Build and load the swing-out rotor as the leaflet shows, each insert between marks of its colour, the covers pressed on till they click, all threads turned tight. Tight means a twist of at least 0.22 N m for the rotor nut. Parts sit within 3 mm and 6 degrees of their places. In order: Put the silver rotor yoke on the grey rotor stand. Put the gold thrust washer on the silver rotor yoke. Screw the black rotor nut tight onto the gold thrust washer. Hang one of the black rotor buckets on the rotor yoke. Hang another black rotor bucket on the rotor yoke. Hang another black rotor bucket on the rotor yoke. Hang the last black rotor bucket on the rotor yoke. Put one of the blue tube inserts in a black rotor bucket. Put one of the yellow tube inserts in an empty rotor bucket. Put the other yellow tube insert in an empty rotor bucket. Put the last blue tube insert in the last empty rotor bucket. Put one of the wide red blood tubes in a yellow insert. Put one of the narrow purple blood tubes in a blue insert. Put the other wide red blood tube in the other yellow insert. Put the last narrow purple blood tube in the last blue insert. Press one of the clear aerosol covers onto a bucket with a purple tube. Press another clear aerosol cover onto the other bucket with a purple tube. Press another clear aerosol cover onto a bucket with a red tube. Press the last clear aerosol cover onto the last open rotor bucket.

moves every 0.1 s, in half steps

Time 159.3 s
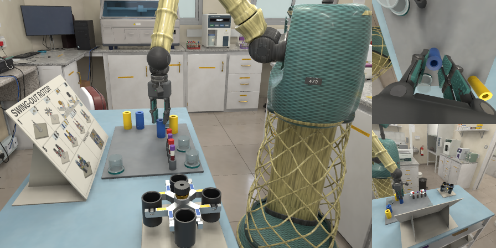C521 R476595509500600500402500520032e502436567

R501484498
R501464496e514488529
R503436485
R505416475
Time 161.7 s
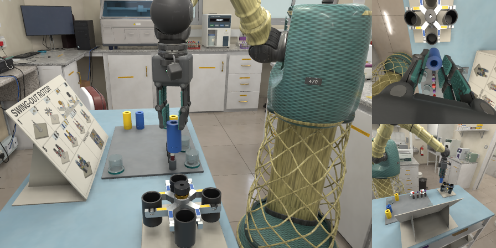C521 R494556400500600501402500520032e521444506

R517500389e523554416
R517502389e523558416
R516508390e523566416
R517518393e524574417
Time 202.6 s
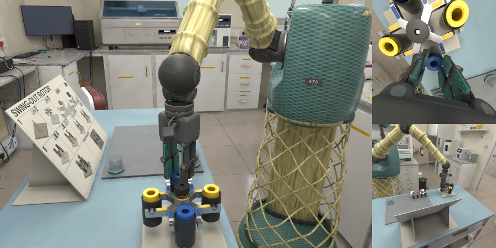C521 R497586394499600500416499554031e535456482

hold
hold
R502496501
R503484499
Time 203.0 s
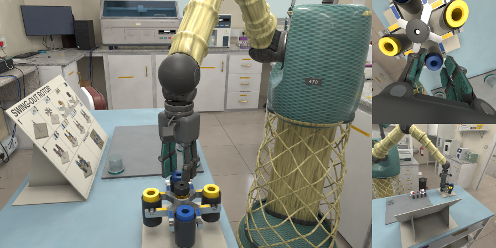C521 R497586394499600500416499554043e535456482

R502468504500500500494
R498456528500494500500
R492450558500490500500e485448558
R491458585500486500500
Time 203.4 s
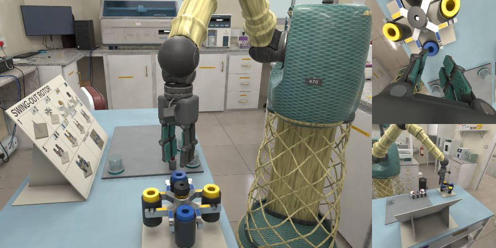C521 R496578400499600500414499551037e534449489

R488472600500482500500
R489488606501480498500
R488496608501480498500
R488500610501480498500
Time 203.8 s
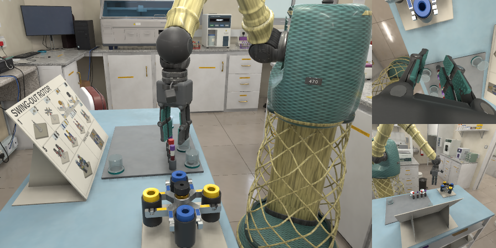C521 R493574425500600499407500537037e529438506

R488504610503480499500
R491512607502480501500
R489522601502480501500
R491532593501482498500
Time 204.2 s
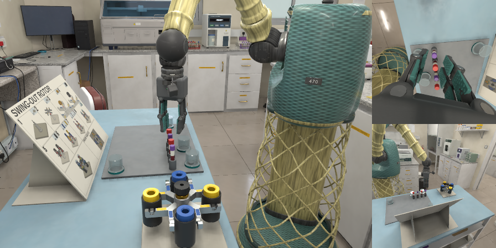C521 R490578448499600499402499522037e524432521

R491540578501486498500
R494540552503492499500
R498532525502496501500
R500518507
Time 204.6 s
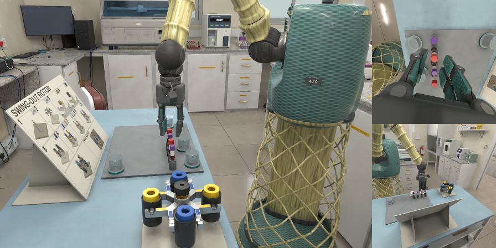C521 R489585457500600500401500517037e519433525

hold
hold
hold
R501512498
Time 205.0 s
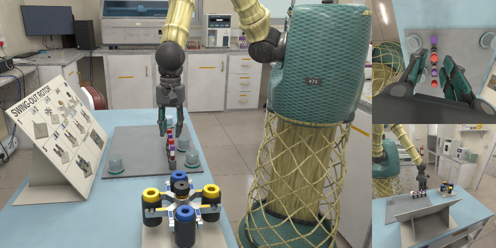C521 R489586457500600500401500517037e519434525

R500524500
R500532500
R500530500
R500526500
